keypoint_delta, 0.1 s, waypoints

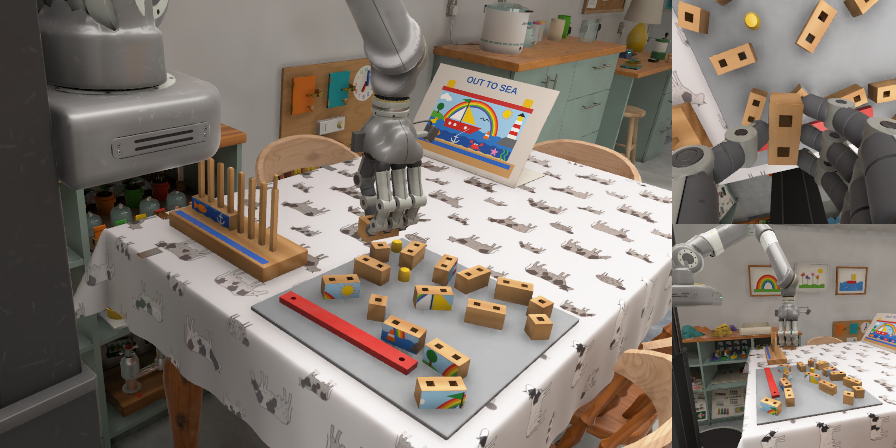R 109 424 944, 2 100 -2, 48 -3 -87, 25, tips 0 -25 175, 30 24 178, 0 24 178, -30 23 178. Base. Camera 612, 3 43 90, 100 -8 0

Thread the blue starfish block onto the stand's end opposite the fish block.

R441466540496499474508500529t500512496i500491497m500493498r500493498 B500500500
